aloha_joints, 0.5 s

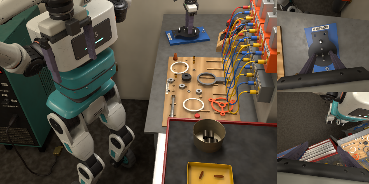R joints 159 42 -115 94 -39 111 -130, 330 -229 450, 0 0 -100, 0 100 0, 128. L joints 72 117 -92 79 102 -74 6, 145 727 62, 0 0 -100, -71 70 0, 59. Torso joints 388. Base. Camera 944 -630 954, -51 55 -66, 77 63 -7
[1.256, 2.039, -1.603, 1.379, 1.779, -1.293, 0.101, 0.46, 2.776, 0.726, -2.014, 1.638, -0.682, 1.938, -2.263, 1.00, 0.388, 0.000, 0.000, 0.000]

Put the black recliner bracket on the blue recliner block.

[1.255, 2.040, -1.623, 1.366, 1.781, -1.277, 0.104, 0.37, 2.776, 0.728, -2.015, 1.640, -0.683, 1.938, -2.263, 1.00, 0.388, 0.000, 0.000, 0.000]
